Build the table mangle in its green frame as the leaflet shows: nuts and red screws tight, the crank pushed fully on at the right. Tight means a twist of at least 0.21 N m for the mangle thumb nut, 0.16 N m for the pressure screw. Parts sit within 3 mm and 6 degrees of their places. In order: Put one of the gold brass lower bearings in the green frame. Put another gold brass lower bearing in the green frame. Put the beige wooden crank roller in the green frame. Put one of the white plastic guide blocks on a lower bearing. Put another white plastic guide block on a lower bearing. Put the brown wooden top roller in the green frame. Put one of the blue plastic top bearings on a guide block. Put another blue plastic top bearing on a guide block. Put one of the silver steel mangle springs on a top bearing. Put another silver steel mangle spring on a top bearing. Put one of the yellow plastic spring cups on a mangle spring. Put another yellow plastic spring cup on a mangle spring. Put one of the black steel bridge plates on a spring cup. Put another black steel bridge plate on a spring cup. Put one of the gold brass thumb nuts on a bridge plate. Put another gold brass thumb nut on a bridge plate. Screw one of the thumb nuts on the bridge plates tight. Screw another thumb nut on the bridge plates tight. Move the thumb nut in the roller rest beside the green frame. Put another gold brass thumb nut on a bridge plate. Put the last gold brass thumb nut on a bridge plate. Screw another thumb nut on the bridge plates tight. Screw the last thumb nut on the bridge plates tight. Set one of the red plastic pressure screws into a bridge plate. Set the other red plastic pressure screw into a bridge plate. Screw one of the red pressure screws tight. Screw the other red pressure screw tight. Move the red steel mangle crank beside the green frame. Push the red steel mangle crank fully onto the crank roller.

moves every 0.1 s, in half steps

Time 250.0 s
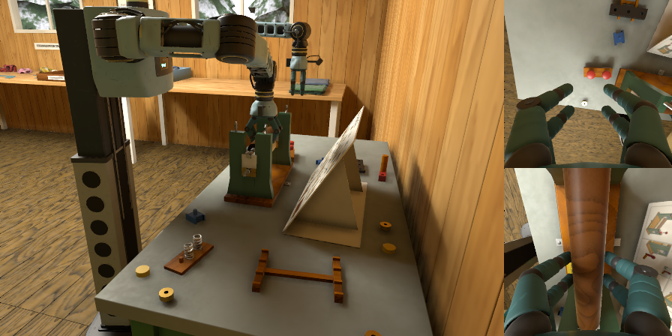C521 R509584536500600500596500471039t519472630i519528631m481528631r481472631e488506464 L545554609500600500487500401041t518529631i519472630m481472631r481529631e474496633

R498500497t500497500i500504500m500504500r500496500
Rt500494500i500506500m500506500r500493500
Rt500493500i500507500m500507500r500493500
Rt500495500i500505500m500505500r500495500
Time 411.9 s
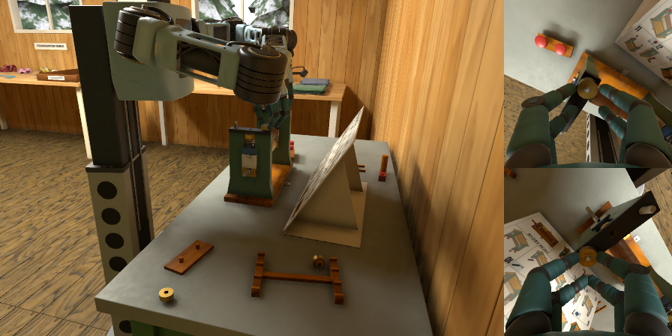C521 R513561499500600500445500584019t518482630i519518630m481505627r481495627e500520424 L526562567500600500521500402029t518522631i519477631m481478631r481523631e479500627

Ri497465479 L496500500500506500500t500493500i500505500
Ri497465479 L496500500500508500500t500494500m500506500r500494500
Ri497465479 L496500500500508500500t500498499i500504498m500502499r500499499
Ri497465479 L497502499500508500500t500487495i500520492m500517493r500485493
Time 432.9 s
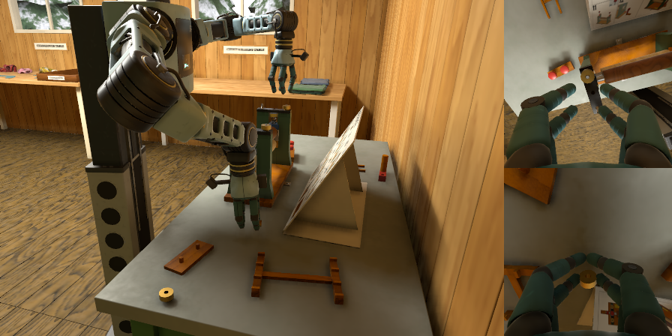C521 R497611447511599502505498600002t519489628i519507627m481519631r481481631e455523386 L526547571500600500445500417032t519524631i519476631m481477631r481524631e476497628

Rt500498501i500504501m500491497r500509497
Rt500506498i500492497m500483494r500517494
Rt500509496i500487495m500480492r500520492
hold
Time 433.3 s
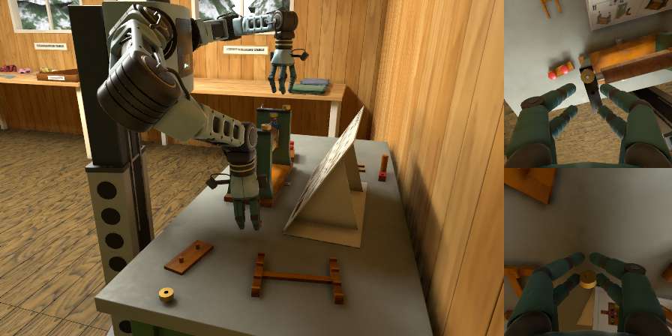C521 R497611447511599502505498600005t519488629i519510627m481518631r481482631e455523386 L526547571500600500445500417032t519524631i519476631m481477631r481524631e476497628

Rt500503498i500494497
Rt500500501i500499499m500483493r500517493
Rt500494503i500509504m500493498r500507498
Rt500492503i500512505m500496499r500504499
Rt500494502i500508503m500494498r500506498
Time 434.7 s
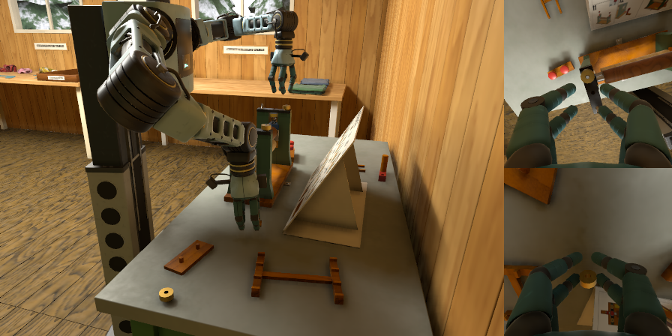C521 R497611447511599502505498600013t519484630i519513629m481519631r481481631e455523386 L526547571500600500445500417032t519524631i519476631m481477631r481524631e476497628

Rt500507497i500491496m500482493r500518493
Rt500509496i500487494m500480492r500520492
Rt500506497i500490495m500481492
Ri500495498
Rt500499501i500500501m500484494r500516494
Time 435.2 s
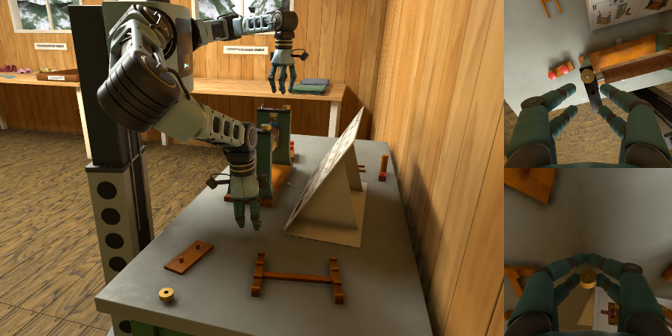C521 R497611447511599502505498600000t519491627i519504625m481518631r481482631e455523386 L526547571500600500445500417032t519524631i519476631m481477631r481524631e476497628

Rt500493503i500510504m500494498r500506498
Rt500492503i500511504m500496499r500504499
Rt500497501i500504502m500490497r500510497
Rt500505498i500493497m500483493r500518493
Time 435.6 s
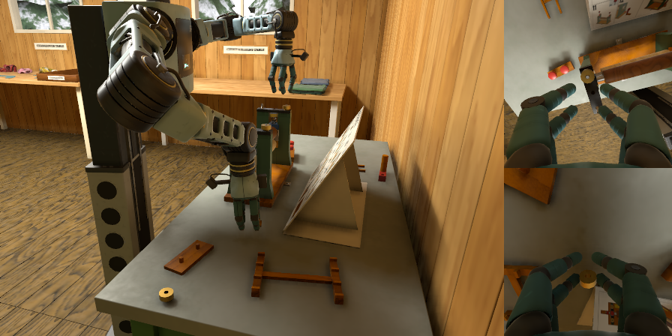C521 R497611447511599502505498600011t519485629i519512629m481519631r481481631e455523386 L526547571500600500445500417032t519524631i519476631m481477631r481524631e476497628

Rt500508497i500488495m500480492r500520492
Rm500481492
Ri500495498
Rt500501500i500499499m500482493r500518493
R497500504504502503500t500495502i500508503m500492497r500508497
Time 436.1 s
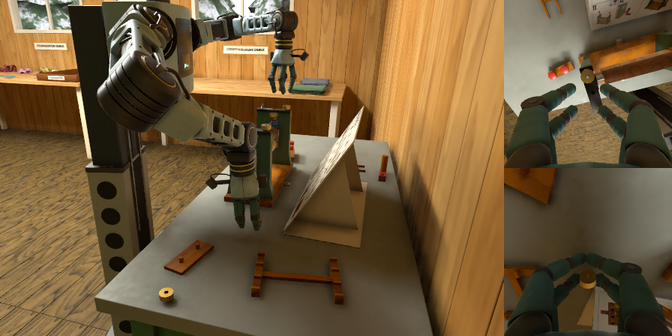C521 R497611447511599502505498600000t519491627i519504626m481518631r481482631e455523386 L526547571500600500445500417032t519524631i519476631m481477631r481524631e476497628

R490490526515510514500t500492503i500512504m500496499r500504499
R480482555531520531500t500495502i500508503m500493498r500507498
R467474576546530552500t500503499i500497499m500486495r500515495
R456472585556538567500t500508496i500488495m500480492r500520492
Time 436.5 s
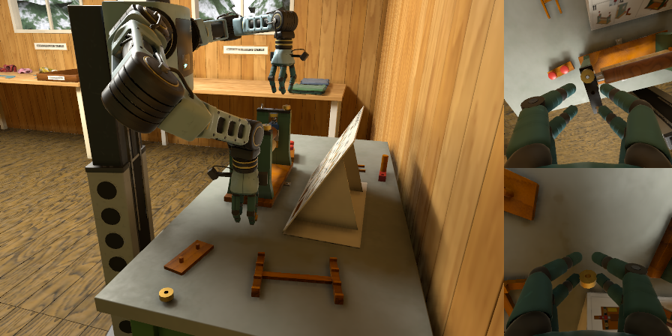C521 R494608454497599515516486598011t519485630i519512629m481519631r481481631e457523387 L526547571500600500445500417032t519524631i519476631m481477631r481524631e476497628

R447474581559540579500m500481492
R438476574557540585500t500504498i500493496
R432480566554536591500i500497499
R424484561550532596500t500496503i500506503m500490497r500510497
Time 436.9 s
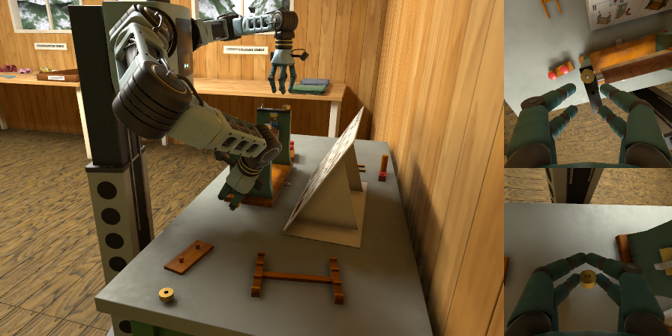C521 R483604468461578549548472583000t519491627i519504625m481518631r481482631e459527389 L526547571500600500445500417032t519524631i519476631m481477631r481524631e476497628

R418488558544526599500t500492503i500512504m500496499r500504499
R414496555539520597500i500511504
R423514546533514587500t500499500i500501500m500489496r500511496
R437534535527508572500t500507497i500490496m500482493r500519493
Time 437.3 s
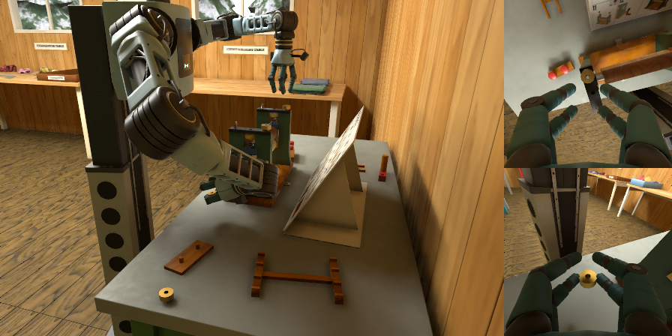C521 R469602478436534569570489570013t519484630i519514629m481519631r481481631e461538395 L526547571500600500445500417032t519524631i519476631m481477631r481524631e476497628

R461554520519504549500t500509497i500487494m500481492r500520492
R480566509510502529500
R492562502t500502499i500496498
R496550500t500499501i500501501m500485495r500515495
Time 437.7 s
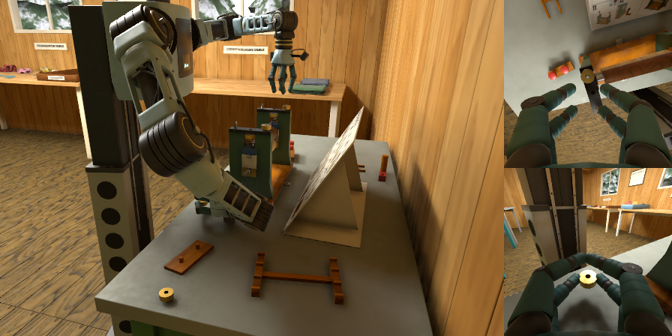C521 R464611481432512573573500568000t519491627i519504625m481518631r481482631e462549404 L526547571500600500445500417032t519524631i519476631m481477631r481524631e476497628

R497530499t500492503i500511505m500495499r500505499
R497516499i500511504m500496499r500504499
Rt500498500i500503501m500489496r500511496
Rt500506497i500491496m500482493r500518492
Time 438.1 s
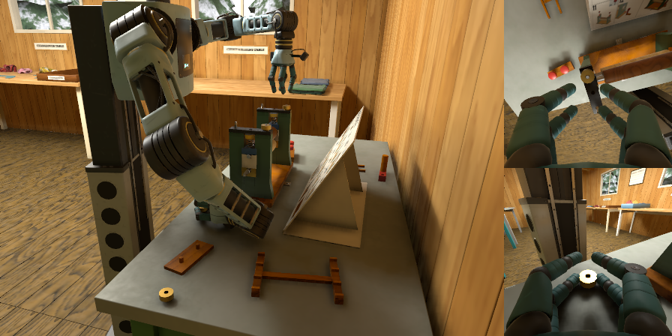C521 R464614481432513573573500568012t519485630i519513629m481519631r481481631e463551406 L526547571500600500445500417032t519524631i519476631m481477631r481524631e476497628

Rt500508497i500488495m500480492r500520492
Ri500491496r500519492
Ri500496498
Rt500499501i500502501m500486495r500514495
Rt500492503i500512504m500496499r500503499
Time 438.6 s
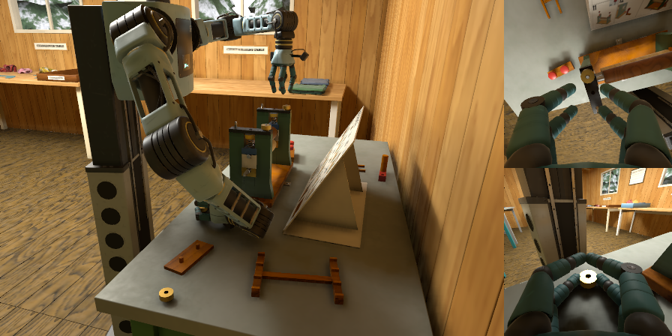C521 R464614481432513573573500568000t519491627i519504626m481518631r481482631e463551406 L526547571500600500445500417032t519524631i519476631m481477631r481524631e476497628

hold
Rt500496501i500506502m500492497r500508497
Rt500505498i500494497m500484494r500516494
Rt500509496i500487495m500480492r500520492
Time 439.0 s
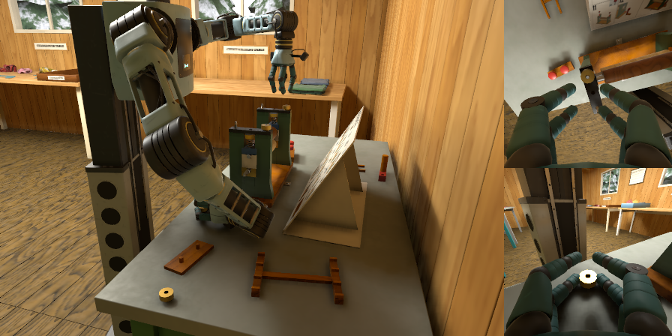C521 R464614481432513573573500568011t519485629i519513629m481519631r481481631e463551406 L526547571500600500445500417032t519524631i519476631m481477631r481524631e476497628

hold
Ri500493497
Rt500501500i500497499
Rt500499501i500501500m500484494r500515494
Rt500493502i500508503m500493497r500507497
R499500498t500485503i500519505m500505500r500495500
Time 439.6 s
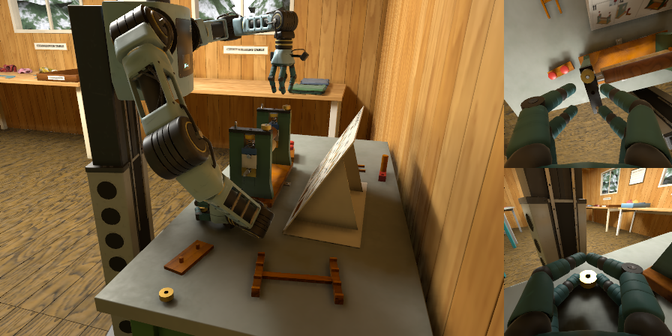C521 R464614481432513573573500568000t519490628i519505626m481518631r481482631e463551406 L526547571500600500445500417032t519524631i519476631m481477631r481524631e476497628

Rt500482503i500523505m500510500r500490500
R499488498t500486502m500511500r500489500
R498466497
R502446495503498494500m500504500r500496500
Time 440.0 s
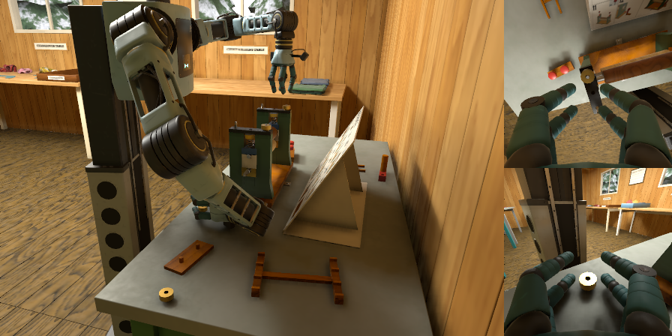C521 R464612481432513573573500568039t519472631i519527631m481528631r481472631e462550405 L526547571500600500445500417032t519524631i519476631m481477631r481524631e476497628

R508438486507496480500
R524444470512492461500
R549458445519486436500i500501500
R570474424526480419500
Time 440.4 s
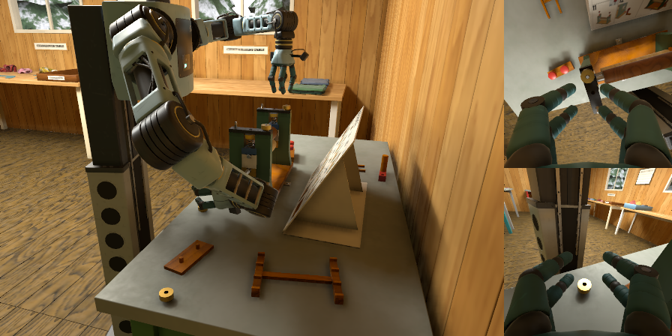C521 R468603477433523571569482571041t519471631i519528631m481529631r481470631e461542397 L526547571500600500445500417032t519524631i519476631m481477631r481524631e476497628

R579486412529472408500
R581494411527464405500
R577498413526456403500
R575500417522450405500
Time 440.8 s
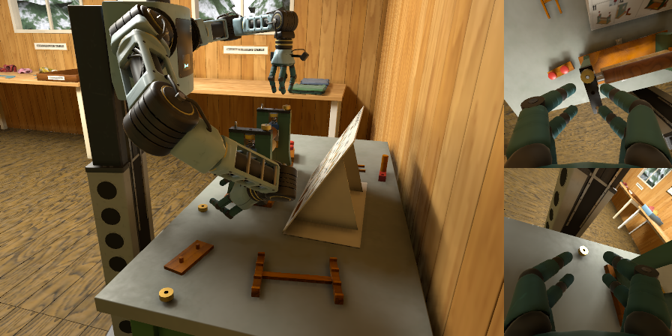C521 R482601462440547564533441574042t519471631i519529631m481529631r481470631e460533392 L526547571500600500445500417032t519524631i519476631m481477631r481524631e476497628

R574502419520444406500
R573502422516438411500
R570504424514432414500
R570504424510428416500
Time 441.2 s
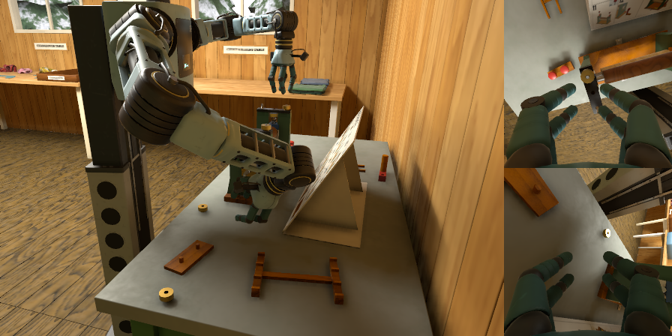C521 R495602449451570552472431567042t519471631i519529631m481529631r481470631e460528390 L526547571500600500445500417032t519524631i519476631m481477631r481524631e476497628

R569504422506424421500
R570504424503420425500
R569506422499414429500
R570506421494412432500
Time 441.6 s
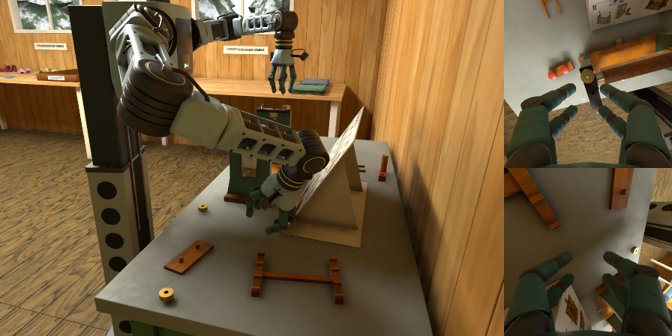C521 R507602436466587536420454539042t519471631i519529631m481529631r481470631e460525388 L526547571500600500445500417032t519524631i519476631m481477631r481524631e476497628

R574506419490408437500
R578506415484406443500
R582508410479404447500
R584508409476408454500
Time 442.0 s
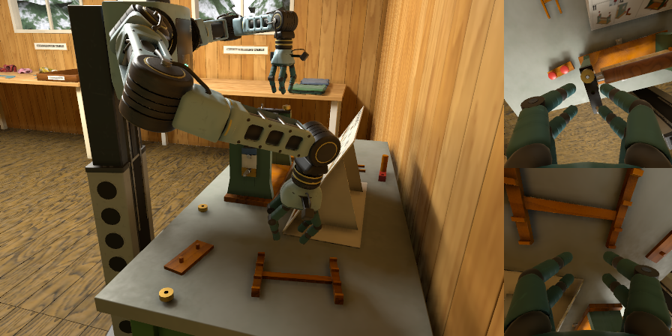C521 R521603421485598516401486490042t519471631i519529631m481529631r481470631e461523388 L526547571500600500445500417032t519524631i519476631m481477631r481524631e476497628

R578508415477420463500e523498508
R564506430480438472500
R538506453487462485500
hold
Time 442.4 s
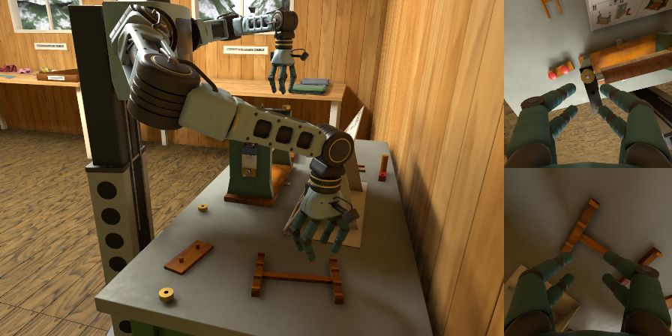C521 R533604409499600502412500453042t519471631i519529631m481529631r481470631e463523389 L526547571500600500445500417032t519524631i519476631m481477631r481524631e476497628

hold
hold
hold
B498500498
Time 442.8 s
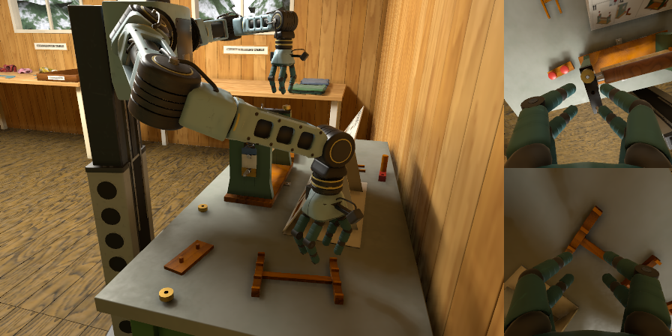C521 R533604408500600500413500451042t519471631i519529631m481529631r481470631e463523389 L526547571500600500445500417032t519524631i519476631m481477631r481524631e476497628

B489501492
B475504481
B461507471
B451508462
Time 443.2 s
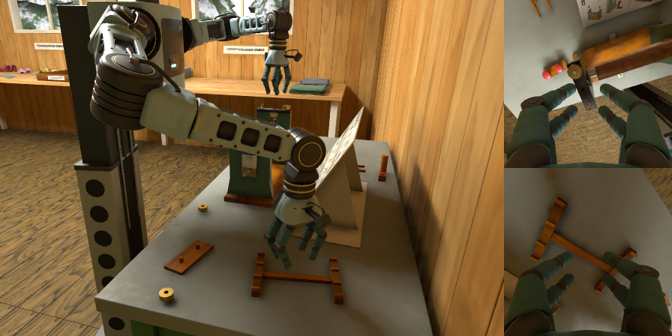C521 R515604403500600500410500457042t519471631i519529631m481529631r481470631e448523389 L519547567500600500439500420032t519524631i519476631m481477631r481524631e472497627

B443509457
B439510454
B440510454
B445509458
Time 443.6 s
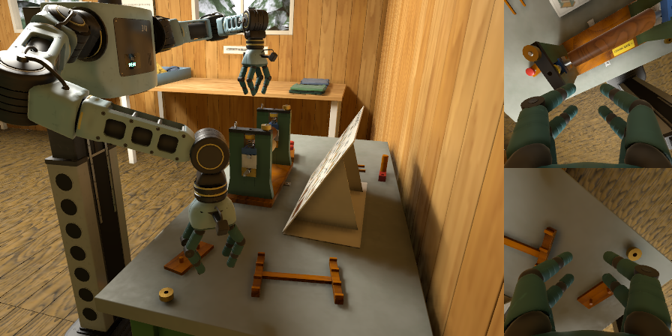C521 R475604398500600500405500469042t519471631i519529631m481529631r481470631e408523392 L500547560500600500429500429032t519524631i519476631m481477631r481524631e464496625

B454508464
B465506473
B480504484
hold
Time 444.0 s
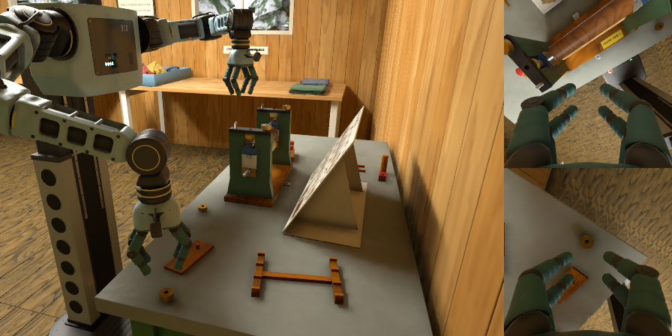C521 R454604398501600500403501476042t519471631i519529631m481529631r481470631e383523397 L490547557500600500425500434032t519524631i519476631m481477631r481524631e458496624

hold
R504506495
hold
hold
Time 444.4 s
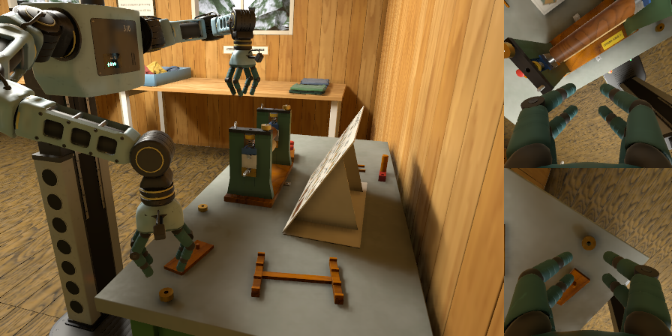C521 R456604397500600501403500476042t519471631i519529631m481529631r481470631e383523398 L491547556500600500425500434032t519524631i519476631m481477631r481524631e459496624

hold
hold
hold
hold
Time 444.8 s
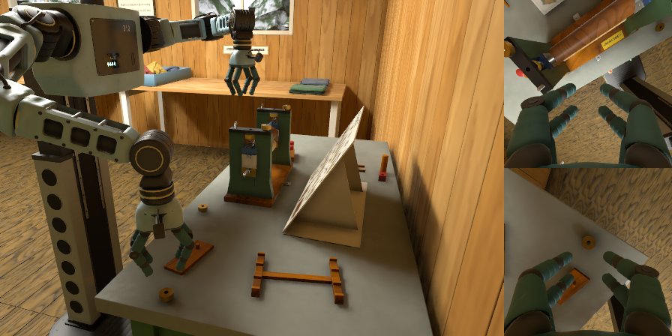C521 R456604397500600500403500476042t519471631i519529631m481529631r481470631e383523398 L491547557500600500425500434032t519524631i519476631m481477631r481524631e458496624

hold
R495504496500484500500 L473514472500494500500t500505500i500495500m500494500r500505500
R496508493500466500500 L448528444500488500500
R494510490500446500500 L421544413500480500500i500496500m500495500
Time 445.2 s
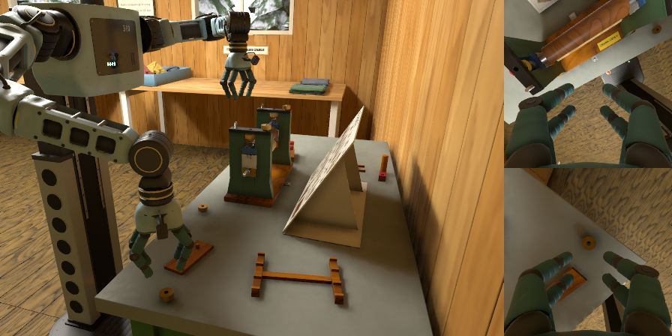C521 R455605397500600500406500465042t519471631i519529631m481529631r481470631e383523398 L486550551500600500428500431040t519528631i519472631m481472631r481527631e460496622

R493512488500432500500 L408554394500472500500
R493512488500424500500 L403560380500468500500e558504419
R493512488499420498500 L403564373500464500500e563506396
R494512490499420498500 L412564368498462501500
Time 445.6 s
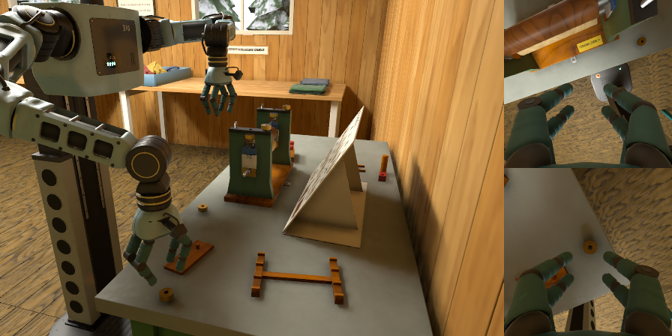C521 R455606395500600500426500432042t519471631i519529631m481529631r481470631e383523398 L473558534500600501440501420041t519529631i519471631m481471631r481529631e470497608

R493512488499420498500 L421566363498460501500
R494512490500418500500 L433566356497460499500
R493510488500420500500 L447568353497458499500
R494512490500426500500 L464574350497458499500
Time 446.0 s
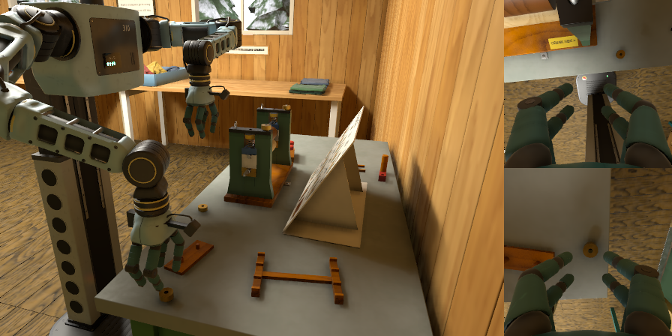C521 R454608393500600500471500404042t519471631i519529631m481529631r481470631e383523398 L461571508500600501463501407041t519529631i519471631m481471631r481529631e478501582

R493512488500436500500 L478584354497460499500
R493522488500454500500 L486604370497462499500
R492528486500474500500 L491622390496464497500
R494524490 L494642421496466497500
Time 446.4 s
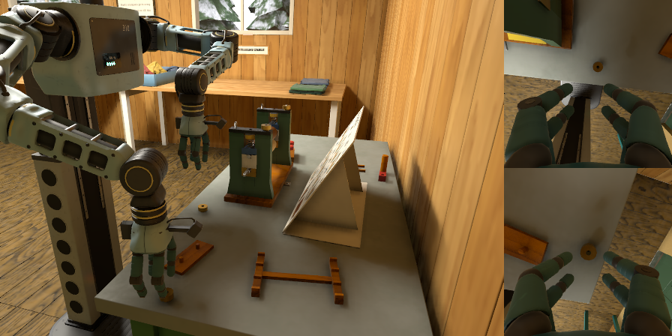C521 R453612392500600500496500400042t519471631i519529631m481529631r481470631e384524398 L459588487499600502484502401041t519529631i519471631m481471631r481529631e476512558

R496514493500496500500 L496648447496470497500
L499636473496478497500
R497502499 L500610488
L501570497496494497500
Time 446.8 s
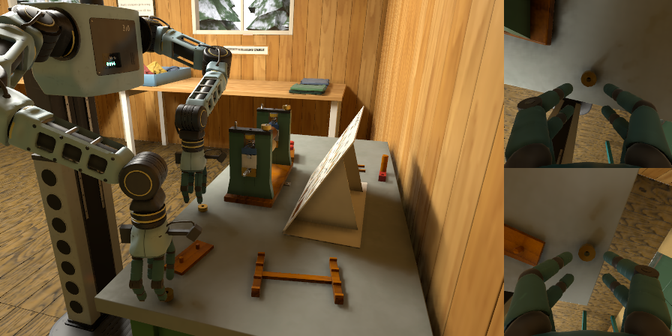C521 R453612391500600500497500400042t519471631i519529631m481529631r481470631e384525398 L459608482499600501496501400041t519529631i519471631m481471631r481529631e470525550

hold
hold
hold
hold
L499502498
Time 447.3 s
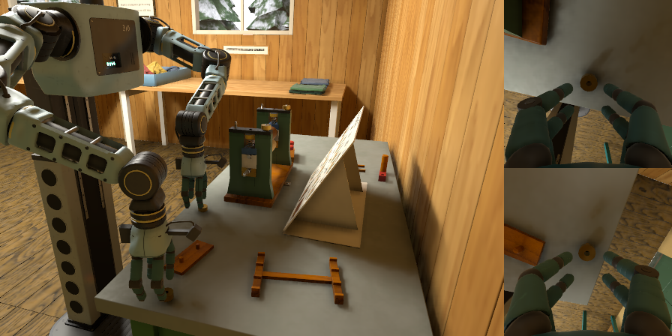C521 R453612391500600500497500400042t519471631i519529631m481529631r481470631e384525398 L459612482500600500497500400041t519529631i519471631m481471631r481529631e469527550

hold
hold
L499502498
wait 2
R497514499 L500516496502500499500
R496528500 L500528496
R494534501 L500534496
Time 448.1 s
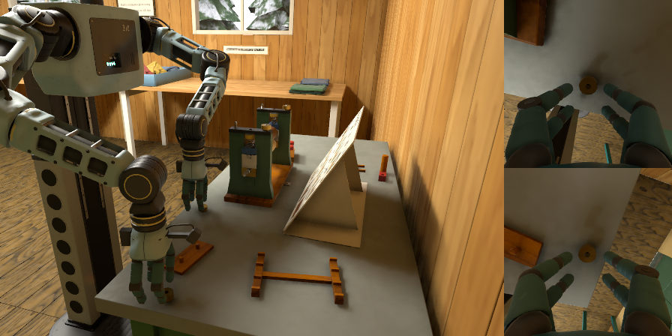C521 R452615391500600500497500400042t519471631i519529631m481529631r481470631e384525398 L459615482500600500497500400041t519529631i519471631m481471631r481529631e468528549

R496532500 L499530498
L497520499
hold
hold
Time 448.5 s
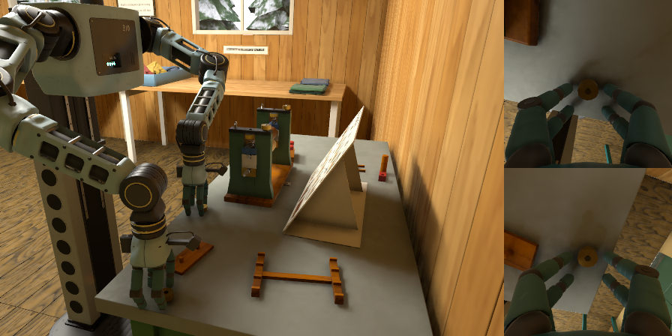C521 R452618391500600500497500400042t519471631i519529631m481529631r481470631e385527399 L459618482500600500497500400041t519529631i519471631m481471631r481529631e467530548

hold
Rt500505500i500494500m500495500r500505500 Lt500494500i500506500m500506500r500494500
Rt500511500i500488500m500489500r500511500 Lt500487500i500512500m500512500r500488500
Rt500511500i500488500m500489500r500511500 Li500512500m500512500
Rt500511500i500489500m500489500r500511500 Lt500494500i500508500
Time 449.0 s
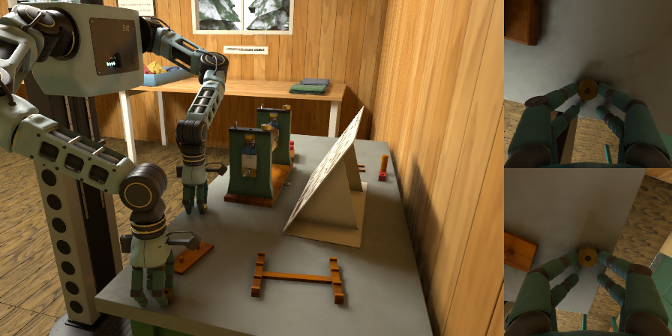C521 R452618392500600500497500400025t519480631i519521631m481520631r481479631e385527399 L459618482500600500497500400023t519519632i519480631m481481631r481519631e467530548

Rt500501499i500496498m500497499r500502499 Lt500496498i500506498m500506498r500495498
R499504498t500506497i500489496m500493497r500507497 Lt500492496i500513495m500511496r500490496
R499504498t500510495i500482492m500487494r500513494 Lt500487495i500519492m500516493r500484493
Rt500512495i500481492m500486494r500514494 Li500519492
